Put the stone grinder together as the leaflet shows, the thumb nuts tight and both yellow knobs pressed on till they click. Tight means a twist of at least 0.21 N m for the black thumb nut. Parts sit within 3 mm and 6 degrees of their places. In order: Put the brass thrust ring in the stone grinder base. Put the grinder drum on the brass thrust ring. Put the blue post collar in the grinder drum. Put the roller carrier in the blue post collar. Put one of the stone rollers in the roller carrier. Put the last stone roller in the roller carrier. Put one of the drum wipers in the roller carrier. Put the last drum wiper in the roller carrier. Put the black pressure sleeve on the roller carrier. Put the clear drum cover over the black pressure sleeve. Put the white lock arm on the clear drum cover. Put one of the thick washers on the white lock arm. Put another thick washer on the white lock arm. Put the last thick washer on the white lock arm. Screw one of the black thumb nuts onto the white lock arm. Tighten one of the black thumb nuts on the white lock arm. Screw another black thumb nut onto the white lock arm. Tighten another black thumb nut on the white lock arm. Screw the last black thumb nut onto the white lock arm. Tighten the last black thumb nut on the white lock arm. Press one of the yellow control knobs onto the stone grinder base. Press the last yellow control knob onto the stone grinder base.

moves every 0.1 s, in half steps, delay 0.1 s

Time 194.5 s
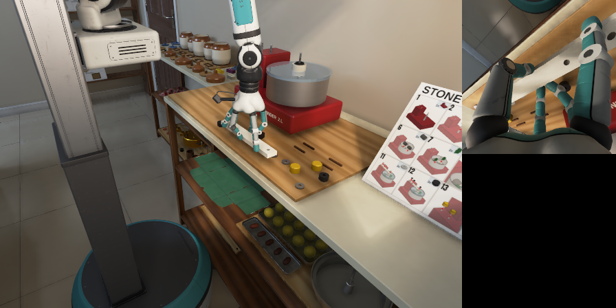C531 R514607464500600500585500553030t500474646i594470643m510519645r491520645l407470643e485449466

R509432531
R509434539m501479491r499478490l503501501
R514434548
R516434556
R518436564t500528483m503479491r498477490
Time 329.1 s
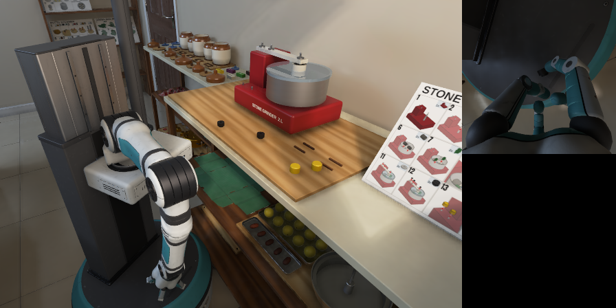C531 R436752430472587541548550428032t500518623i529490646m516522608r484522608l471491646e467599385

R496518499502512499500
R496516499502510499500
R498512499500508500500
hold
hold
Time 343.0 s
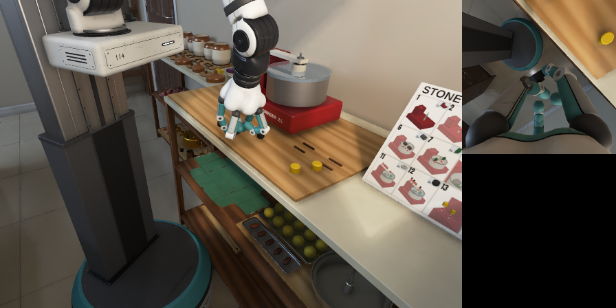C531 R506583421487594533531535412032t500518623i519495651m516522608r484522608l481496651e465437427

R549544584511518501500
R547544585511518501500
R549544584510518499500
R548544582512518499500
R547542578512518499500
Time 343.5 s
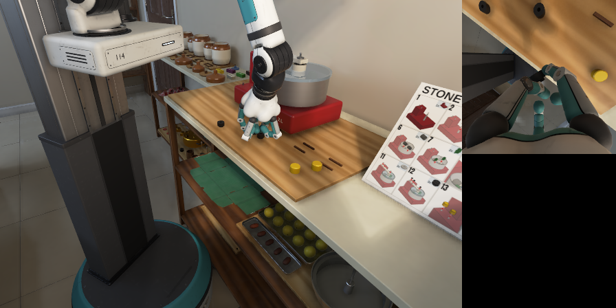C531 R520595444491590543515543411032t500518623i519495651m516522608r484522608l481496651e479447432

R540536568510514499500
R532528555508512498500
R521518538506510498500
R513510523
R507504510501502498500
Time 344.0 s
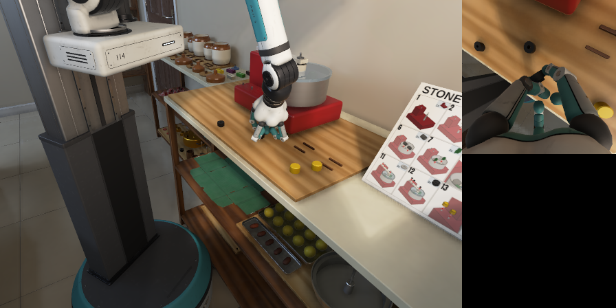C531 R529604460496587549505550413032t500518623i519495651m516522608r484522608l481496651e489457439

hold
hold
hold
hold
hold
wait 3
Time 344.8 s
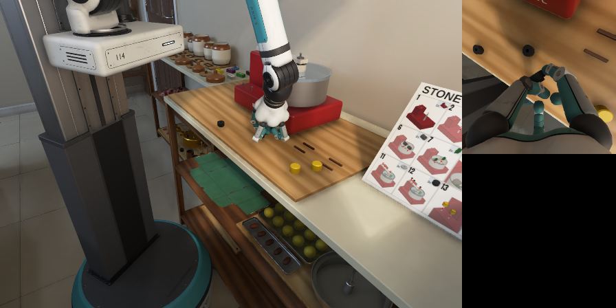C531 R530604461497587550505550413032t500518623i519495651m516522608r484522608l481496651e489457439

R496496499
hold
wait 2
R497516488500502500500
R496532478
R497538474502502499500
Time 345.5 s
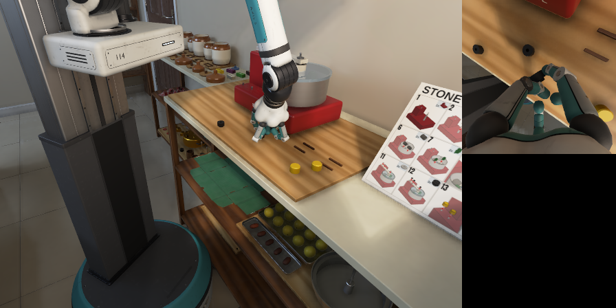C531 R529605460497587550505550413032t500518623i519495651m516522608r484522608l481496651e490458439

R498536478502502499500
R496530485500502500500
R496522493
R497516497
R497512497
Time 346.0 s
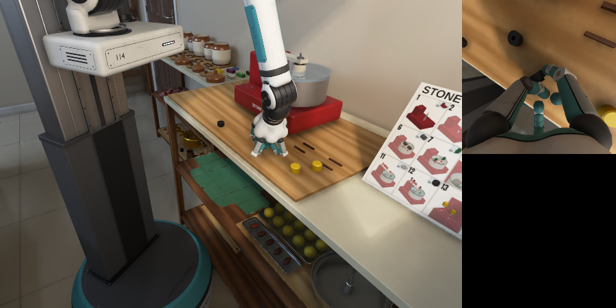C531 R529614455497586550503550414032t500518623i519495651m516522608r484522608l481496651e493466434

R498506499
hold
hold
R498498499
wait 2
Ri507497500l493497500
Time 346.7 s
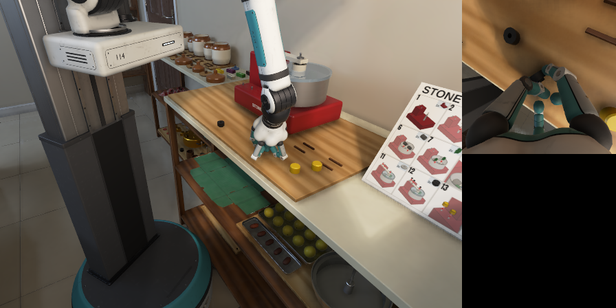C531 R529616455498586550503550414032t500518623i519495651m516522608r484522608l481496651e494468434

hold
Rt500501498i507497500l493496500
Ri507497499l493497500
Ri507497499l493497499
Ri505498499
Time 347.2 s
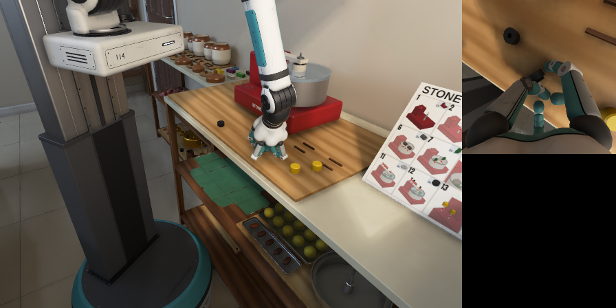C531 R529616455498586550503550414032t500518622i528491650m516522608r484522608l473492650e494468434

Rt500500501i502499498l498499498
Rt500499502i499500498l501500498
Ri498500497l502500497
Rl501500498
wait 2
R498488501500494500500
R498478501500486500500
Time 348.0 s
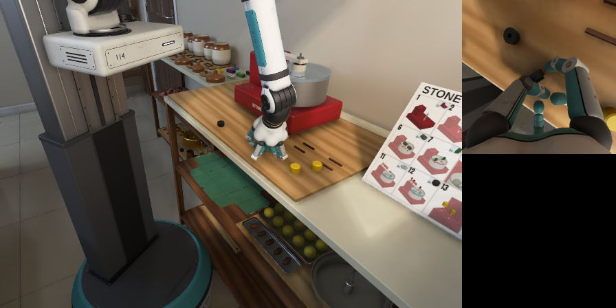C531 R529616455498586550503550414032t500518623i529490646m516522608r484522608l471491647e494468434

R500472500502466499500
R500472500502448499500
R500474500502436501500
R501474502502430501500
R501474502502428501500
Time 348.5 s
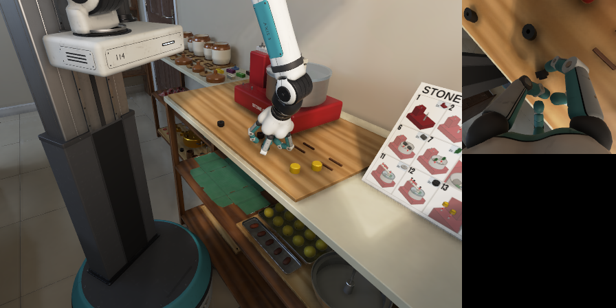C531 R529610455480586547534551421032t500518623i529490646m516522608r484522608l471491647e494467437

R501474502501428502500
R499476504501430502500
R499476504501430502500
R499478504501428504500
R499482504501428504500
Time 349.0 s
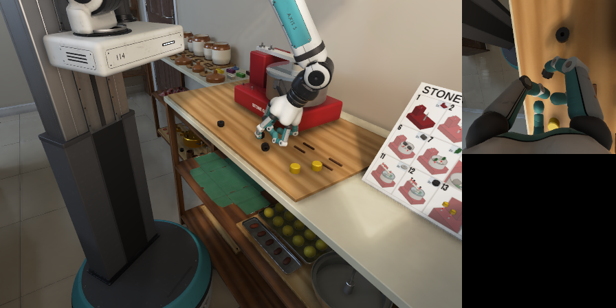C531 R529604455454585525575553459032t500518623i529490646m516522608r484522608l471491647e497469447

R498486507501428502500
R498486507501428502500
R496486507501430502500
R495490505499430502500
R496492507499428502500
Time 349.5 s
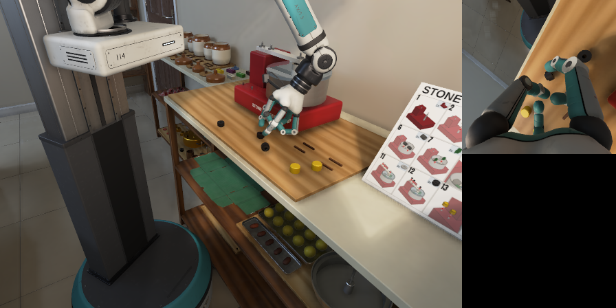C531 R529600456446584491582555515032t500518623i529490646m516522608r484522608l471491647e497469459

R496494507499428502500
R494498508498430501500
R494502508498430501500
R494504508498428501500
R494506508498428501500
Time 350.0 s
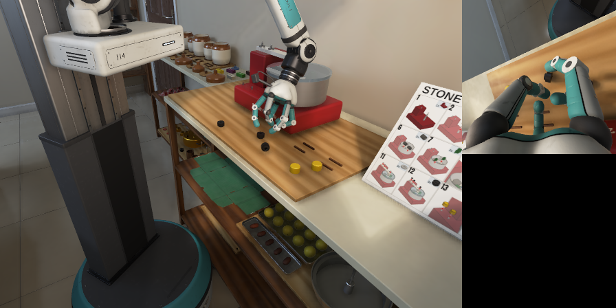C531 R529600457462582458555557562032t500518623i529490646m516522608r484522608l471491647e494465472

R492512508498430501500
R494514508498434501500
R494516508498442499500
R493514506498452499500
R495510504500466500500
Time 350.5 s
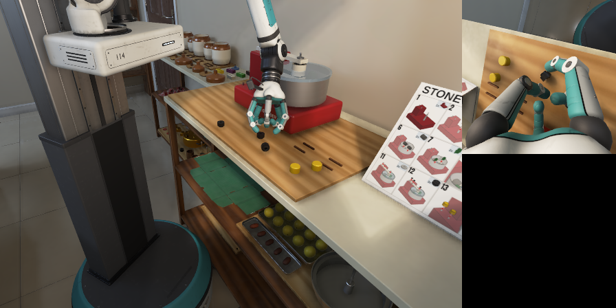C531 R529603459494581442508558581032t500518623i529490646m516522608r484522608l471491647e489461481

R496506501500480500500
R498502501499490498500
hold
hold
hold
